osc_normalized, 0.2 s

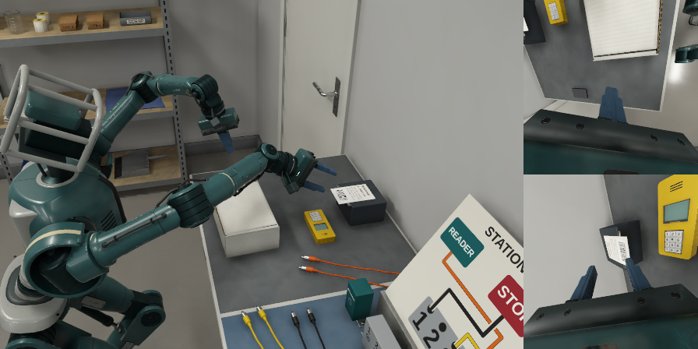R 736 -24 1002, 87 -2 -50, -50 1 -87, 52. L 490 163 1033, 30 -8 -95, -90 30 -31, 0. Base. Camera 298 -1069 1796, 19 80 -57, 97 -23 0

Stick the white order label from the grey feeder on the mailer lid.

[0.058, 0.011, -0.109, 0.000, 0.000, 0.000, 0.06, 0.000, 0.000, 0.000, 0.000, 0.000, 0.000, 1.00, 0.000, 0.000, 0.000]
